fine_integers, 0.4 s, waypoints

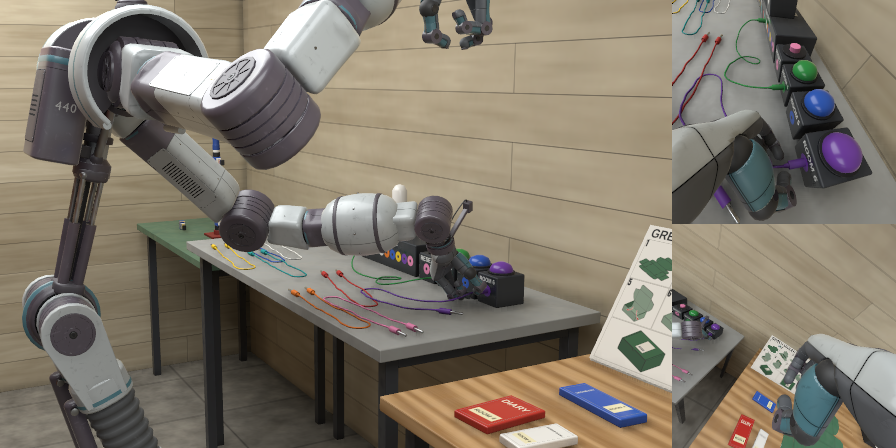R 453 -526 591, 0 0 -100, 100 0 0, 10, tips 24 37 133, 26 80 135, 9 54 93. L 837 -75 25, 56 -36 -75, 1 -90 43, 10, tips 25 -36 134, 26 -80 136, 8 -54 93. Base. Camera -356 -1677 553, 45 88 -17, 89 -46 -1
45297,-52574,59063,-22199,-22199,-26,981,2424,3677,13304,2631,7956,13525,885,5439,9305,83703,-7481,2460,25895,1901,7904,1033,2465,-3635,13359,2585,-8003,13577,835,-5412,9328,0,0,0

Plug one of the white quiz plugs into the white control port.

45271,-52555,59138,-22204,-22205,-33,883,2428,3662,13309,2642,7951,13508,862,5405,9287,77907,-6041,7844,27143,1420,8276,1010,2447,-3644,13281,2548,-8000,13581,802,-5424,9257,-3,1,1
